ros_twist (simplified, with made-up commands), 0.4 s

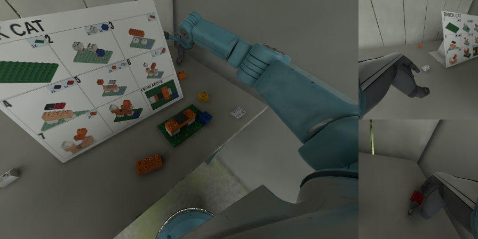R 833 -301 -4, 13 19 -97, 82 -57 0, 16, tips 18 24 107, 18 66 108, 6 44 68. L 378 414 93, 6 -70 -71, -100 -9 0, 34, tips 15 -13 124, 15 -80 125, 6 -44 74. Base. Camera 263 -31 339, 53 -25 -81, -43 -90 0

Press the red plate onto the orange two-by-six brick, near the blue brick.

right_twist: {linear: {x: -0.001, y: 0.000, z: 0.036}, angular: {x: 0.00, y: 0.00, z: 0.00}}
right_gripper: {position: 0.001}
right_thumb: {thumb_x: 0.000, thumb_y: 0.000, thumb_z: 0.000}
right_index: {index_x: 0.000, index_y: 0.000, index_z: 0.000}
right_middle: {middle_x: 0.000, middle_y: 0.000, middle_z: -0.008}
left_twist: {linear: {x: 0.000, y: 0.000, z: 0.000}, angular: {x: 0.00, y: 0.00, z: 0.00}}
left_gripper: {position: 0.034}
left_thumb: {thumb_x: 0.000, thumb_y: 0.000, thumb_z: 0.000}
left_index: {index_x: 0.000, index_y: 0.000, index_z: 0.000}
left_middle: {middle_x: 0.000, middle_y: 0.000, middle_z: 0.000}
cmd_vel: {linear: {x: 0.000, y: 0.000}, angular: {z: 0.000}}
